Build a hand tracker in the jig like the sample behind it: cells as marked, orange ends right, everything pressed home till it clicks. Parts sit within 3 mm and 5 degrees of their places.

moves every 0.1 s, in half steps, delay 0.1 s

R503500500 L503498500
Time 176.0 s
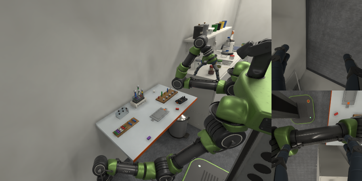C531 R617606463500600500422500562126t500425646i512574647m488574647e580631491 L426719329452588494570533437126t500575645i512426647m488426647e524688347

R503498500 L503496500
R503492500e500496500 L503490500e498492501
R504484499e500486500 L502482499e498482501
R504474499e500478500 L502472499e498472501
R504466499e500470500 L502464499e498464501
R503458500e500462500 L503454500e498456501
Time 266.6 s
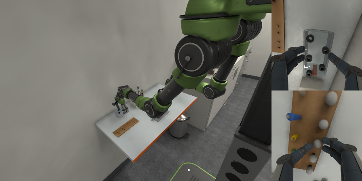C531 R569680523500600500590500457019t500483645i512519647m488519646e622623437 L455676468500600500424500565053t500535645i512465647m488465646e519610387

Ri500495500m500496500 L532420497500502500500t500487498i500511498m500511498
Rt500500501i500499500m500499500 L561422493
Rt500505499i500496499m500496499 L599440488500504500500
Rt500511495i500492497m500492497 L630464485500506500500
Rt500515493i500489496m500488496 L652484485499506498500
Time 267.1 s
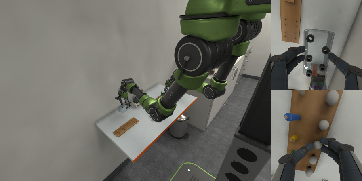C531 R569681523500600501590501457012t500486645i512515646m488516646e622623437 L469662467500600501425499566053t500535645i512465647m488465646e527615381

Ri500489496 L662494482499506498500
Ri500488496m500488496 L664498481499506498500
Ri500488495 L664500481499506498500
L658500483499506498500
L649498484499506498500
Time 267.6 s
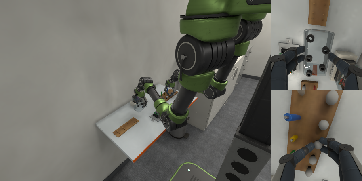C531 R569681523500600501590501457010t500487644i512514646m488515646e622623437 L503662464500600500428500570053t500535645i512465647m488465646e541621371

L637498485
L626500486502504499500
L613506486
L598514489
L575528491499502498500
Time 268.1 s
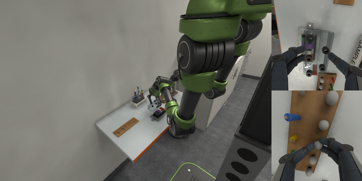C531 R569681523500600501590501457010t500487644i512514646m488515646e622623437 L528663462500600501430499571053t500535645i512465647m488465646e547623364

L547540493
L522546496
L508544497
L502534496
hold
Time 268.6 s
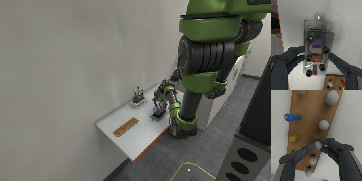C531 R569681523500600501590501457010t500487644i512514646m488515646e622623437 L534671461500600500430500572053t500535645i512465647m488465646e548623363

hold
hold
hold
L497502507492500496500
L498504514483500493500
L498506514483500493500
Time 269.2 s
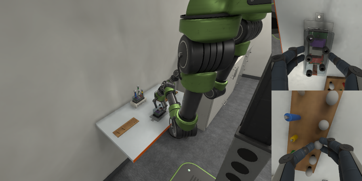C531 R569681523500600501590501457010t500487644i512514646m488515646e622623437 L534673462502600498430503572053t500535645i512465647m488465646e548622366

L497506507
L496506498
L494502492
L494500492503500498500
L495500494505500497500
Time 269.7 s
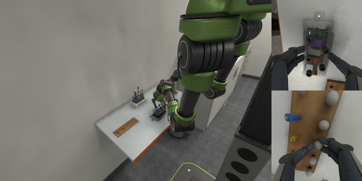C531 R569681523500600501590501457010t500487644i512514646m488515646e622623437 L534674463504600491431509571053t500535645i512465647m488465646e548622369

L497502495505500497500
L499502496505500497500
L503502493
L507500493
L509500491505500504500
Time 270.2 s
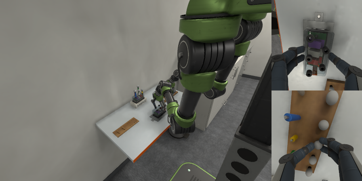C531 R569681523500600501590501457010t500487644i512514646m488515646e622623437 L533674462507600494431509572053t500535645i512465647m488465646e547622366

L507502493507500507500
L505504494511500509500
L504508495509500509500
L502506496506500505500
Rt500511496m500488495
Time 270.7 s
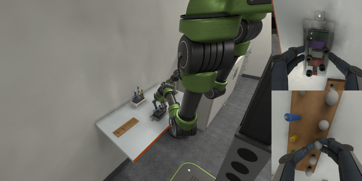C531 R569681523500600501590501457010t500487644i512514646m488515646e622623437 L534675461502600500430501572053t500535645i512465647m488465646e548623362

hold
hold
L500510497t500483497i500514498m500514498
L500518497t500472491i500523494m500523494
L500528497t500463485i500531491m500531491
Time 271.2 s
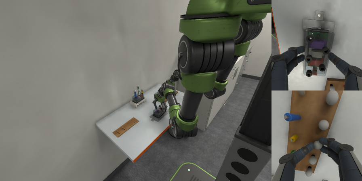C531 R569681523500600501590501457010t500487644i512514646m488514646e622623437 L534676462501600501431500572053t500534645i512465646m488465646e548623362

L502534496
L502532496t500464485
L502532496
Lt500464486
hold
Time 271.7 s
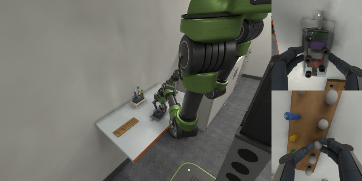C531 R569681523499600501590501457010t500486644i512514646m488514646e621623437 L534676462501600501431500572051t500533643i512465646m488465646e548623363

hold
R500486500 L502516496t500481495i500517497m500516497
R497470502 L502502496t500501500i500501500m500501500
R484460516496500498500 L502496496t500501500i500499500m500499500
R471458531 L502488496t500502500i500498500m500498500
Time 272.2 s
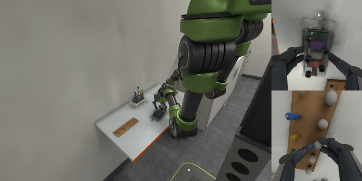C531 R568678523500600501590501457010t500486644i512514646m488514646e621623438 L534676462501600500431501572054t500535643i512464646m488464645e548623363

R455460547492500496500 L502472496t500502500i500497500m500497500
R449466552492500496500 L498454494t500508501i500492501m500492501
R452480547492500496500 L481446477500494500500t500512502i500491501m500491501
R466498532 L457444454500488500500t500509502i500494501m500494501
R482506516 L431438431500478500500i500498500
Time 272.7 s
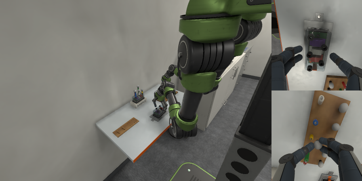C531 R560672532502600495590496457010t500486644i512514646m488514646e613619451 L533669460501600500429501571073t500545645i512455647m488455647e548623360

L413430413500468500500t500501500
L403424402498460501500
L399422397498456501500
L397422397498452501500
R500500500 L397424397498448501500
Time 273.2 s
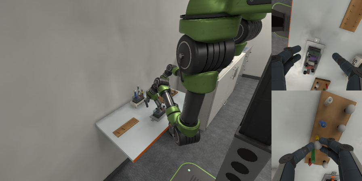C531 R558673534503600495590495457010t500486644i512514646m488514646e613618452 L515655442501600501414501551076t500547645i512454647m488454647e547624351

L394426397498448501500
L393430395498448501500
L391440393498448501500
L389452390498450501500
L389468390497456502500
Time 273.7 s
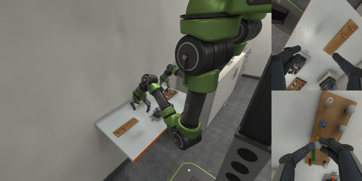C531 R558673534503600495590495457010t500486644i512514646m488514646e613618453 L493640421501600501401501517076t500547645i512454647m488454647e546624350

L394482394497462502500
L409492408497472502500
L428498426498480501500
L455500454
L476500478
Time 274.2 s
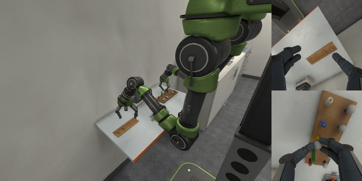C531 R558673534503600495590495457010t500486644i512514646m488514646e613618453 L473637402501600501400501494076t500547645i512454647m488454647e545624350

L491500491498498501500
hold
hold
hold
R500500497502502499500 L502498499
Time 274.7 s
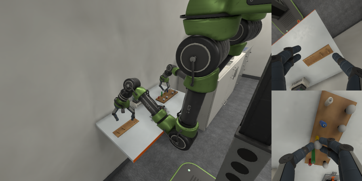C531 R558673534503600495590495457010t500486644i512514646m488514646e613618453 L471638400501600500400500493076t500547645i512454647m488454647e544624351

R500504497
R500508497
R502510499503500500500
R502512499
R502512499
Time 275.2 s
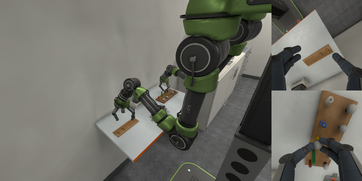C531 R558675534503600496590496456010t500486644i512514646m488514646e613619452 L471637400500600500400500493076t500547645i512454647m488454647e544624351

R500508497500500500500
hold
hold
hold
R502506499t500519491i500484493m500484494
R502512499t500522489i500482492m500482492
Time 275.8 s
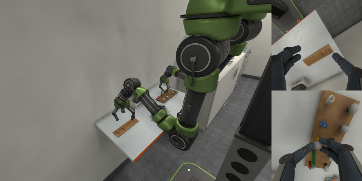C531 R558676534503600496590496456010t500487644i512513646m488514645e613618452 L472637400500600500400500493076t500547645i512454647m488454647e544624351

R502518499i500481492
R503524498
hold
R503522498t500522488i500482492
hold
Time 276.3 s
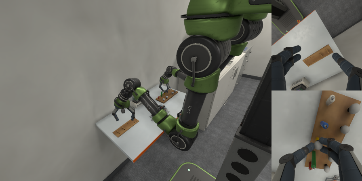C531 R558676534503600497590496456009t500488644i512513646m488514645e612618453 L472637400500600500400500493076t500547645i512454647m488454647e544624351

hold
hold
R503488498
R503456493
R499438474500498500500
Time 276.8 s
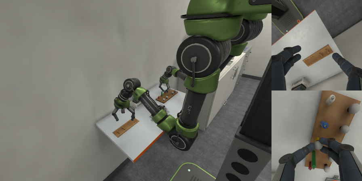C531 R558675534503600496590495456009t500488643i512514645m488514645e612618452 L471638400501600500400500493076t500547645i512454647m488454647e544624351

R491428447501494502500
R485432410500488500500
R477432386500484500500
R473442369500480500500
R471456361498478501500
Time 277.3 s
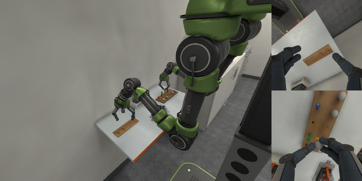C531 R554661517503600497593496464009t500488643i512514646m488514645e616622442 L472637400500600500400500493076t500547645i512454647m488454647e544624351

R471470356497474500500
R470480352497474500500
R470486352498474501500
R471490351498476501500
R472492358498480501500
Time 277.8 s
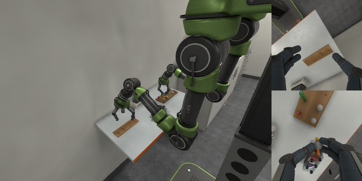C531 R548656487504600498598496481009t500488643i512514646m488514645e623624428 L471637400500600500400500493076t500547645i512454647m488454647e544624351

R474496371498484501500
R480506401498488501500
R488514432
R493512463
R497506482
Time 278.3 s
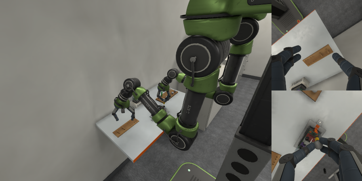C531 R544657467504600498599496489009t500488643i512514646m488514645e630624422 L471637400500600500400500493076t500547645i512454647m488454647e544624351

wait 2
R502500499
hold
R503500500500498500500
R502500499499498498500
R500502500500498493500
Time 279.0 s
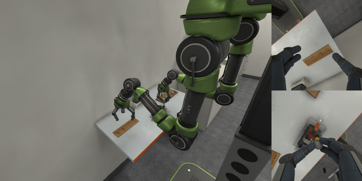C531 R544658466504600497599496490009t500488643i512514646m488514645e630624422 L471637400500600500400500493076t500547645i512454647m488454647e544624351

R500504500499500488500
R500504500499500488500
R500504500
R502508499
R502510499
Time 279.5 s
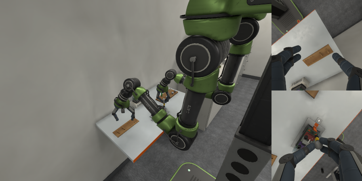C531 R543659467510599496599490490009t500488643i512514646m488514645e627624424 L471637400500600500400500493076t500547645i512454647m488454647e544624351

R502512499
R503512500
hold
R502504499
hold
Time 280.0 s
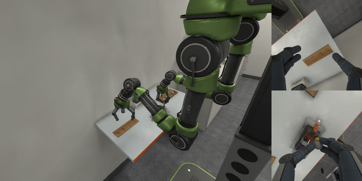C531 R543661467510599496599490490009t500488643i512514646m488515645e627624424 L471637400500600500400500493076t500547645i512454647m488454647e544624351

hold
Rt500520490i500481492
R502506499
R502514499
R504522499
R504530499
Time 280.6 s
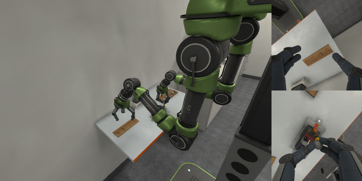C531 R543661467510599497599490490009t500488643i512514645m488515645e627624424 L471637400500600500400500493076t500547645i512454647m488454647e544624351

R504534499
R504534499
R504534499
hold
hold
R504518499t500512495i500488497m500488497
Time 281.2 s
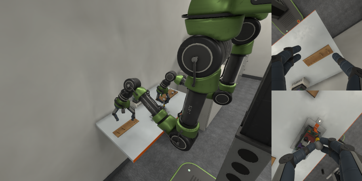C531 R543662467509600497599491490009t500489642i512515645m488516645e627624424 L472637400500600500400500493076t500547645i512454647m488454647e544624351

R504504499t500502500i500497500m500497500
R504498499t500499500i500501500m500501500
R504492499t500498500i500502500m500502500
R504476499t500497500i500503500m500503500
R504460502t500497500i500504500m500503500 L503498498
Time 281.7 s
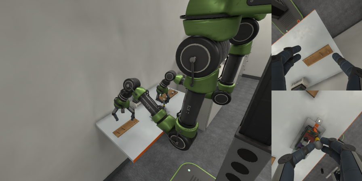C531 R543661467510599496599489490015t500486643i512518646m488518645e627624424 L471638400501600500400501493076t500547645i512454647m488454647e544624351

R507464524501500502500i500503500m500503500
R512482551502500503500t500495501i500503500
R519508585502500506500t500493502i500502501m500502501
R521528608503500508500i500502501m500502501
R525548617504500509500t500496502
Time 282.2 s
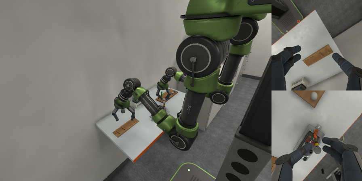C531 R546658478507600497599492490026t500479644i512522646m488522646e624624426 L471637400501600500400500493076t500547645i512454647m488454647e544624351

R525560617504500509500t500497501i500501500
R524566609504500509500
R521564598504500509500
R517558579503500508500
R515548558
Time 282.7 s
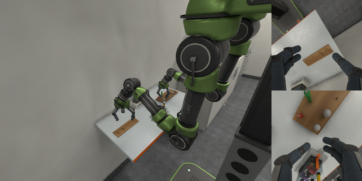C531 R550671501501600499600499490029t500476645i512523646m488522646e621624432 L471637400500600500400500493076t500547645i512454647m488454647e544624351

R509530533502502503500
R506514515
R502504503
hold
hold
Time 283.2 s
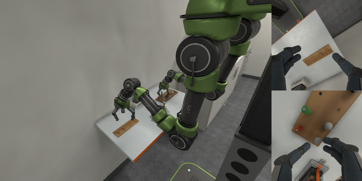C531 R551675505499600500599500489029t500476645i512523646m488522646e620623434 L471637400500600500400500493076t500547645i512454647m488454647e544624351

hold
R502516499500498500500
R500530500t500504500i500496500m500496500
R502534499t500505500
R499526498t500505500i500496500m500496500
R500514497t500505500i500495500m500496500
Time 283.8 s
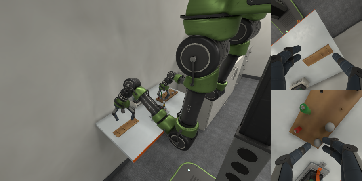C531 R551679505500600500600500490022t500480645i512520646m488519646e620623434 L471637400500600500400500493076t500547645i512454647m488454647e544624351

Rt500505500m500496500
Rt500501500i500499500m500499500
Rt500504498i500497499m500497499
Rt500510496i500493498m500493498
Rt500515494i500488496m500488496
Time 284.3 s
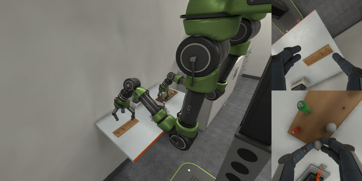C531 R550681505500600500600500490014t500485645i512516646m488515646e620623434 L471637400500600500400500493076t500547645i512454647m488454647e544624351

R502490499
R502476499i500488496
R493464507m500490496
R481456521i500488495
R464456538499500498500
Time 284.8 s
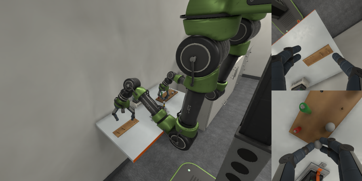C531 R550677506500600500600500490010t500487644i512515646m488514646e619623435 L471637400500600500400500493076t500547645i512454647m488454647e544624351

R452458549
R450470551
R460490541
R476502525
hold
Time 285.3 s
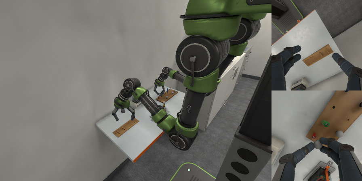C531 R541671515501600499600499490010t500487644i512514646m488513646e611620446 L471638400500600500400500493076t500547645i512454647m488454647e544624351

hold
hold
R502500499
hold
hold
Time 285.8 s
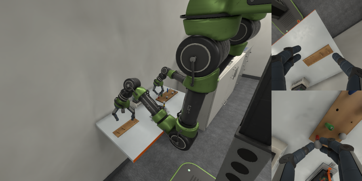C531 R540672516500600499600500490010t500487644i512514646m488513646e610620446 L472637400500600500400500493076t500547645i512454647m488454647e544624351

hold
R500500500500500493500
R498500501498500487500
R497502502
R497504500
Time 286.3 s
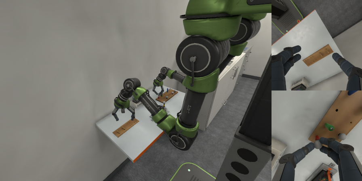C531 R540672516505600499599495490010t500487644i512514646m488513646e608619448 L472637400500600500400500493076t500547645i512454647m488454647e544624351

R499506498
R500508497
R503510498
R503510498
R502508499
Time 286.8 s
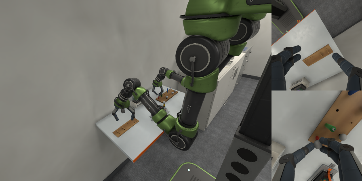C531 R540674516506600498599494490010t500487644i512514646m488513646e608619448 L471637400500600500400500493076t500547645i512454647m488454647e544624351

hold
hold
hold
R502506499t500518491i500482492m500484493
R502512499t500521489i500480491m500482492
R502518499
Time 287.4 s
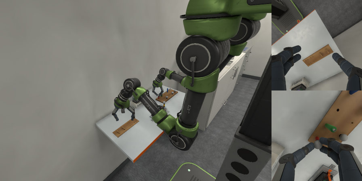C531 R540675516506600498599494490009t500487644i512514646m488513645e608619448 L471637400500600500400500493076t500547645i512454647m488454647e544624351

R503522498
R503522498t500520490
Rt500521489i500481492
R503522498499500498500
hold
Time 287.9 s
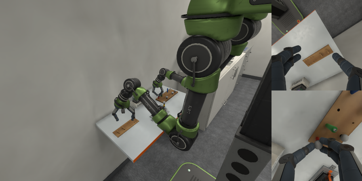C531 R539675516506600499599494490008t500488643i512515646m488513645e608618449 L472637400500600500400500493076t500547645i512454647m488454647e544624351

hold
hold
R504488499
R504458495
R497444472
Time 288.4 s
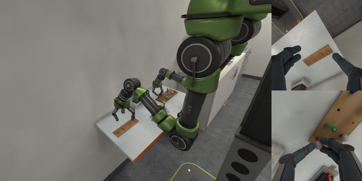C531 R540675516507600498599493490008t500488643i512515646m488513645e608619448 L471638400500600500400500493076t500547645i512454647m488454647e544624351

R488442442
R483448404
R477448379
R472448365
R468450360
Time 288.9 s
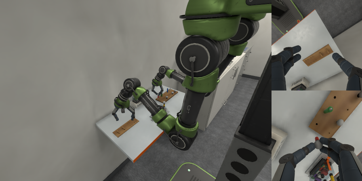C531 R536664501507600499599493490008t500489643i512515646m488513645e612622439 L472637400500600500400500493076t500547645i512454647m488454647e544624351

R468456360498500501500
R468464360
R471474363
R473484374
R480500401
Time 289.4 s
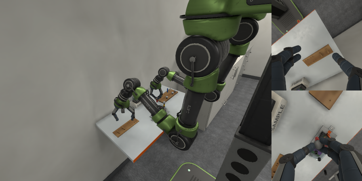C531 R530656472506600499599494490008t500489643i512515646m488513645e616623430 L471637400500600500400500493076t500547645i512454647m488454647e544624351

R485510432
R495512462
hold
hold
R502500499
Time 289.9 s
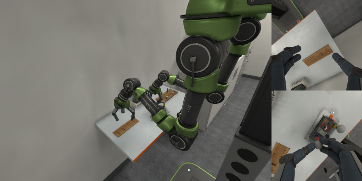C531 R527657461506600498599493490008t500489643i512515646m488513645e618624428 L471638400501600500400500493076t500547645i512454647m488454647e544624351

hold
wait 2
R502498499501500502500
R503500500
hold
hold
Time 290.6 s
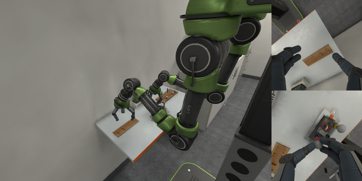C531 R527657461506600498599494490008t500489643i512515646m488513645e618624427 L471638400500600500400500493076t500547645i512454647m488454647e544624351

hold
R499500498501500494500
R498502497502500489500
R496502498
R499504498
R502506499500500497500
